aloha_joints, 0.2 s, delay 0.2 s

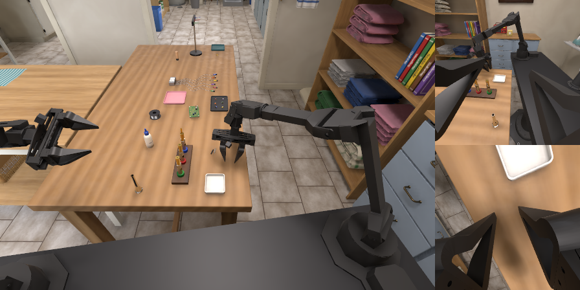R joints 39 31 76 16 80 51, 393 -136 43, -25 14 -96, 29 96 6, 33. L joints 8 -19 125 84 85 60, 289 235 293, -8 -99 -13, -96 11 -24, 66. Camera -127 -12 649, 70 -10 -71, -14 -99 0
[0.136, -0.330, 2.184, 1.460, 1.482, 1.051, 1.00, 0.673, 0.539, 1.332, 0.271, 1.391, 0.889, 0.50]

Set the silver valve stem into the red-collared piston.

[0.136, -0.330, 2.184, 1.460, 1.482, 1.051, 1.00, 0.619, 0.658, 1.124, 0.328, 1.418, 0.835, 0.40]
